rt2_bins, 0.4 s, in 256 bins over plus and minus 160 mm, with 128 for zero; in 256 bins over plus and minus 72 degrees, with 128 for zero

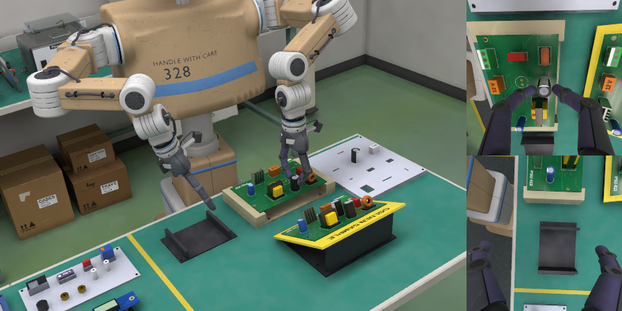R 393 -139 112, -8 33 -94, 98 19 -2, 126, tips 0 -91 135, 0 90 136. L 408 132 74, 0 -1 -100, 98 21 -1, 26, tips 0 21 146, 0 -21 146. Base. Camera 1539 -429 898, -81 28 -51, 38 92 -8

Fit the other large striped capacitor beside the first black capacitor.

0 128 128 128 128 128 128 0 128 128 128 128 128 128 118 155 143 128 128 128 159 128 134 128 128 122 128 128 128 128
